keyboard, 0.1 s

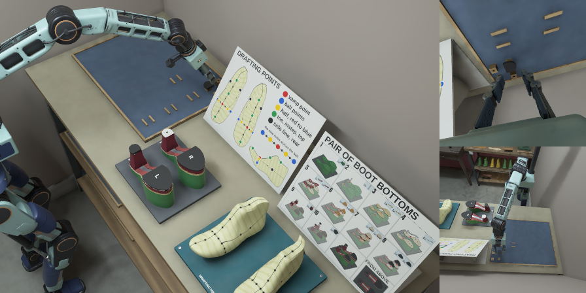R -37 1238 1366, 35 90 27, -60 -1 80, 47. Base. Camera 1323, 1 77 64, 100 -1 0

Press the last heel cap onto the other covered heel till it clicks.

-
